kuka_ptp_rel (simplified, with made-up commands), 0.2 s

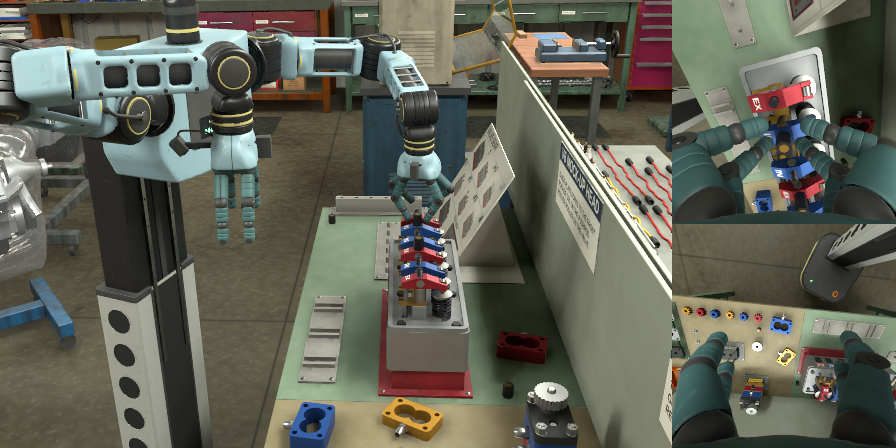R joints 0 111 16 134 -64 87 109, 330 -290 399, 0 0 -100, -44 90 0, 112, tips 19 -66 131, 19 66 131, -19 66 131, -19 -66 131. L joints 85 49 -95 108 -98 87 66, 450 196 237, 0 8 -100, 99 10 0, 26, tips 19 21 109, 19 -21 109, -19 -20 132, -19 20 131. Torso joints 851. Base. Camera 896 -1171 831, -39 83 -40, 91 41 -2

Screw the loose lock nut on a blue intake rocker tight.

L: PTP_REL {A1 -1.09, A2 0.05, A3 1.34, A4 -0.04, A5 1.57, A6 0.72, A7 24.61}
L: GRIP(26.3)
